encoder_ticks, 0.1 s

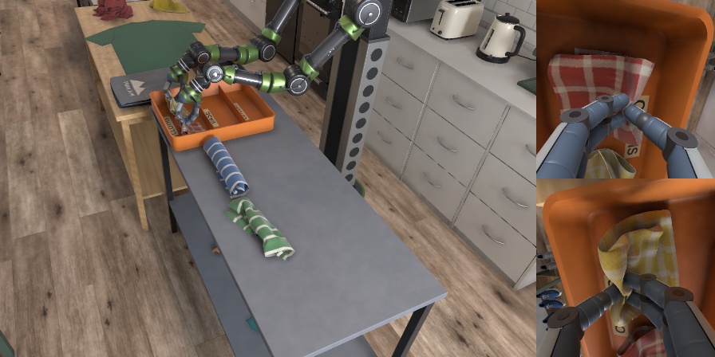R joints -12 32 74 -13 -52 -165, 771 -100 78, 28 0 -96, -96 0 -28, 0, tips 0 -10 145, 12 6 147, -12 6 148. L joints -15 34 72 -15 -52 -163, 772 73 75, 27 0 -96, 96 -1 27, 0, tips 0 6 145, 12 -5 147, -12 -5 147. Torso joints 608. Base. Camera 1170 1555 1083, -36 -66 -65, -90 43 5
1909,2415,2895,1900,1459,172,0,0,-10,145,12,6,147,-12,6,148,1881,2431,2866,1880,1461,197,0,0,6,145,12,-5,147,-12,-5,147,608,0,0,2048

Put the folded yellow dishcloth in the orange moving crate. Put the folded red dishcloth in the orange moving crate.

1909,2415,2883,1894,1481,178,0,0,11,134,12,-12,138,-12,-14,137,1882,2435,2850,1876,1477,201,0,0,-16,133,12,13,138,-12,12,138,608,0,0,2048
